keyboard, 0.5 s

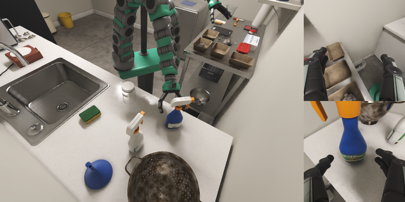R 136 571 408, 10 58 -81, -99 0 -12, 102, tips 0 -60 146, 12 59 146, -12 59 146. L 510 365 1065, 43 53 -73, -89 10 -45, 126, tips 0 75 145, 12 -74 147, -12 -74 147. Camera 659, 4 78 63, 100 -5 0

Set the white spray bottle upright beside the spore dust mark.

R> a77 r46 w14 k4 e13 x1
